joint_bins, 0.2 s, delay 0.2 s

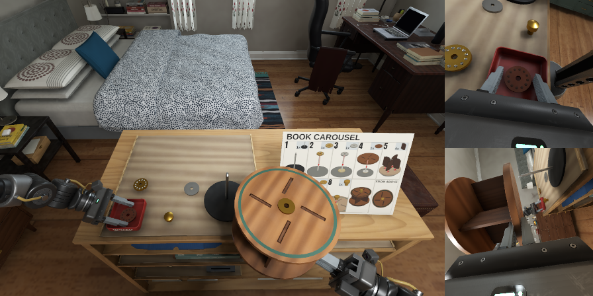R joints 22 66 -91 124 28 20 -57, 331 -170 195, 45 89 1, 1 1 -100, 12. L joints 66 62 -124 79 -5 41 -141, 435 387 29, 11 -76 -64, -99 -14 0, 63. Torso joints 928. Camera 130 10 734, 68 9 -73, 13 -99 0

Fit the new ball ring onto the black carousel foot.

128 128 128 128 128 128 128 0 133 131 127 134 124 126 128 162 128
